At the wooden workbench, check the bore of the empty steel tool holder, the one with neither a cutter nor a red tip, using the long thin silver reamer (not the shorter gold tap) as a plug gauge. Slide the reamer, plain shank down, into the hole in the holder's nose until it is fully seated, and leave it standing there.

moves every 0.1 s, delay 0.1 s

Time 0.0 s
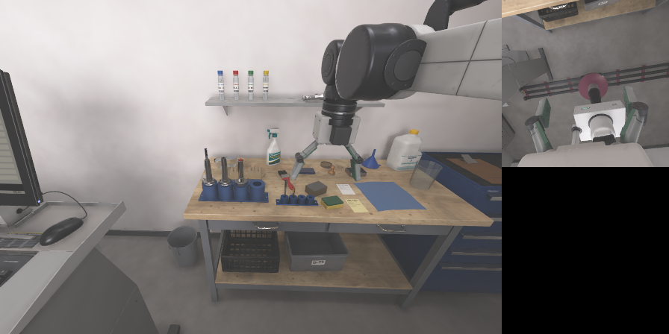C528 R543563354500600500600500494126e547495226

hold
B500504500
B500514500
B500529500
B500543501
B499553501
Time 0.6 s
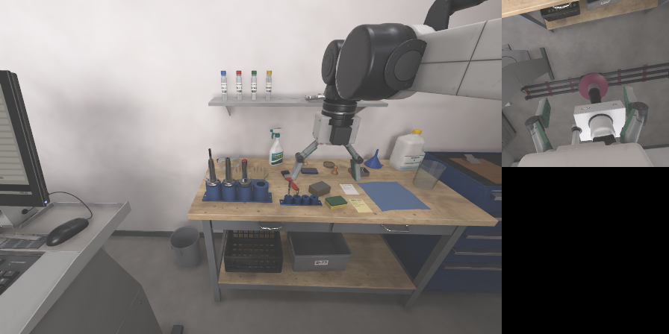C528 R543563354500600500600500495126e549495226

B499560501
B500564501
B500563501
B500559501
B500551501
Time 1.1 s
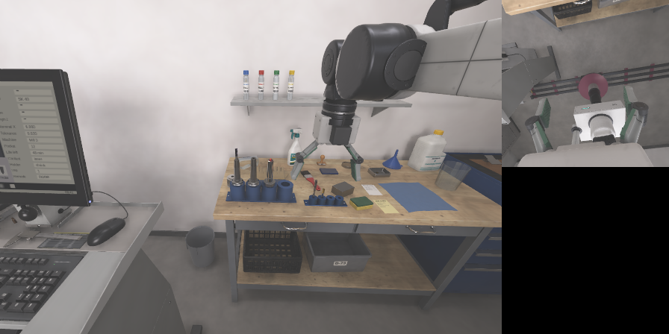C528 R543563354500600500600500494126e551495226

B500541500
B500527500
B500513500
hold
hold
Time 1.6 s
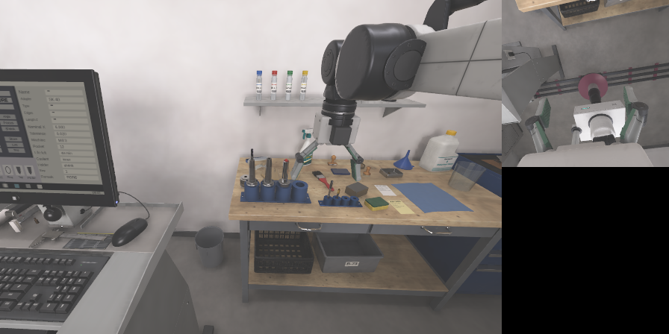C528 R543563354500600500600500494126e548495226

hold
hold
hold
R506506510502500500492
R513513522504500500480
R521521536506500500500
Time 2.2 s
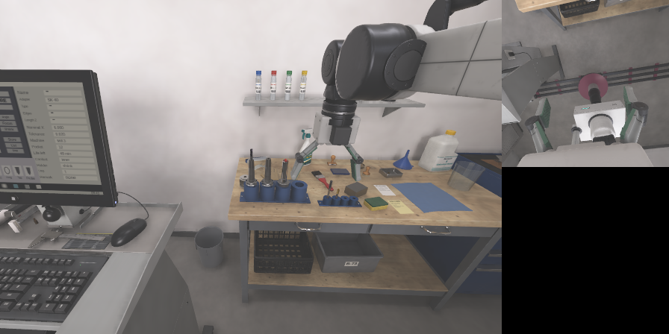C528 R543563355500600500600500495126e547495227

R528527546507500500477
R531529552508500499500
R533531555509500499486
R533532556509500499500
R533532555510500499484
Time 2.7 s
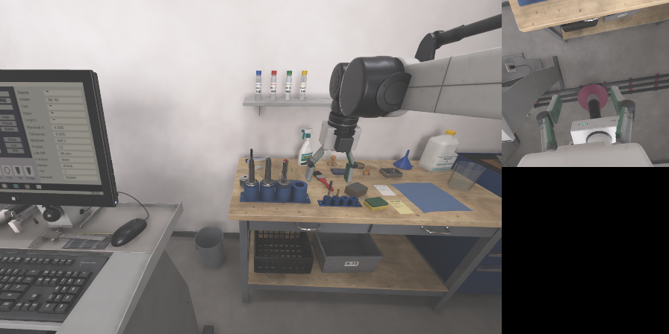C528 R553573372500600509600500495088e547494239

R533532556510500499500
R533532556510500499484
R533532555510501499500
R534532556510501499483
R533532555510500499500
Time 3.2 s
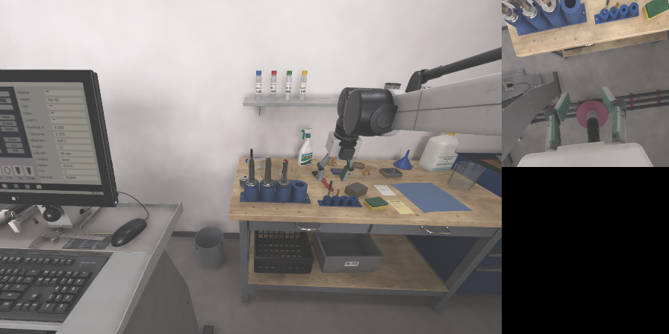C528 R566586393501598521600500495062e550496257

R533531556510500499485
R533532556509500500500
R533531555509500500500
R534532556509500499500
R533532555510500499500
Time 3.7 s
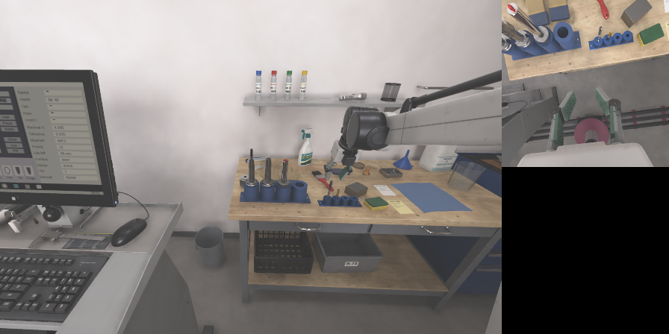C528 R580598415501594533600500494040e555501276

R533532555510500499500
R532531555510500499500
R531528550509501499500
R526525544508501500500
R520519533506500500500
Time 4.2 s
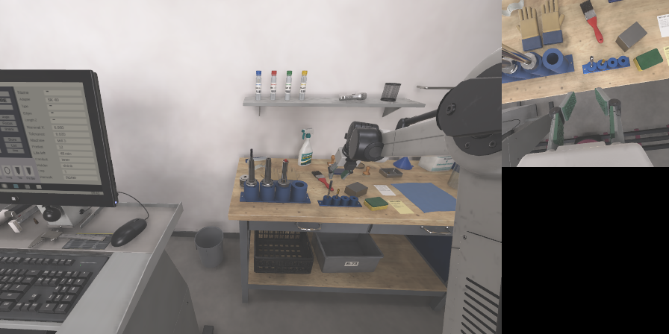C528 R593611436503590544600500494040e562510294

R514514524505500500500
R510509516
R506505510
R503503506
hold
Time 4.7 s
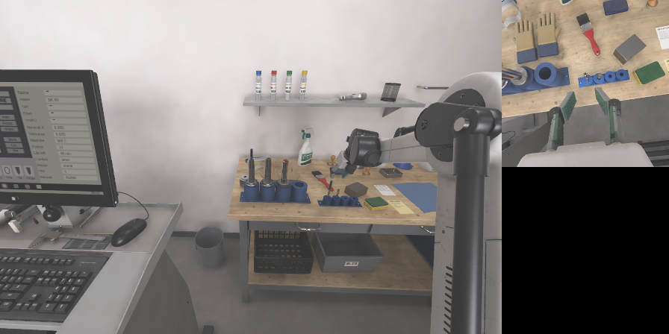C528 R599616446503587550600500494040e565516302

hold
hold
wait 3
R500508506
R500517512
R501528521
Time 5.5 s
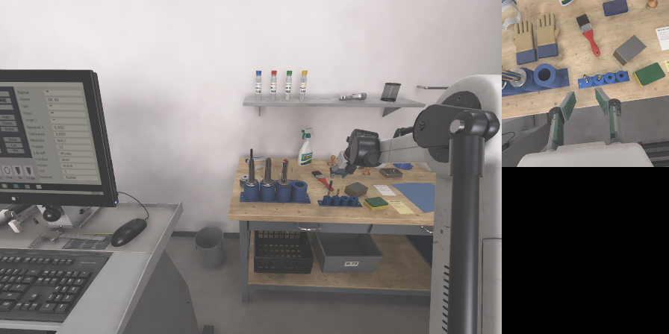C528 R599617447503587550600500494040e565517303

R501536526
R501541528
R501544527
R501539521
R501531514
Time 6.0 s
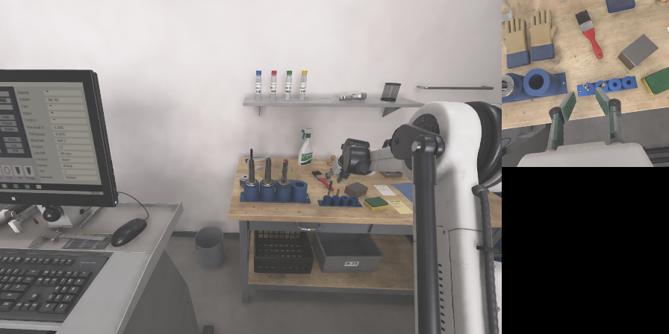C528 R600630456503587550600500494040e568526314

R500521508
R500514504
hold
hold
R500501500
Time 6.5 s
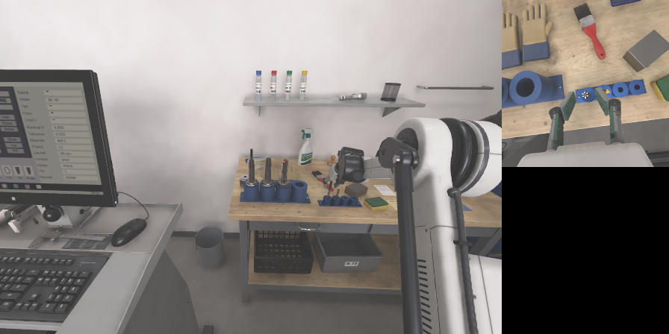C528 R600640460503587550600500494040e569532319

R500501500500500500460
hold
R500500500
hold
hold
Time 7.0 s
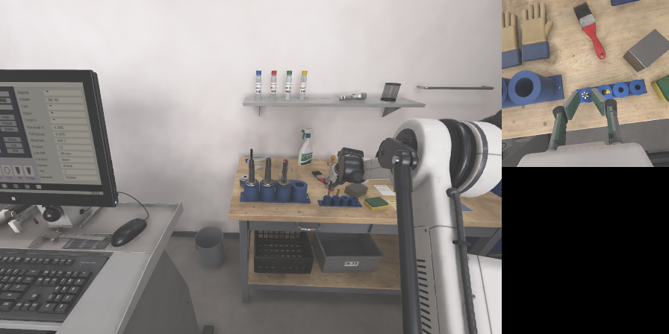C528 R600640460503587550600500494016e569532320

hold
hold
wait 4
R501499500
hold
hold
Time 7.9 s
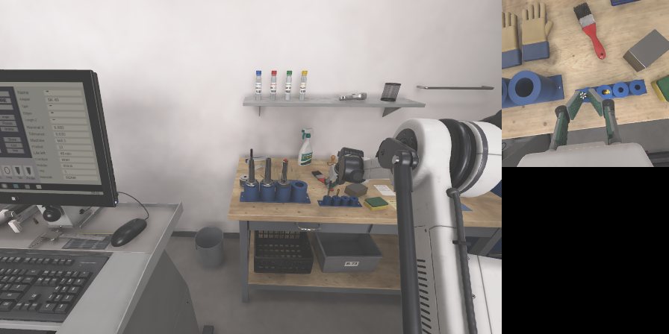C528 R600640460503587550600500494012e569532320

R500488499
R500475499
R499458499
R498446499
R496437499
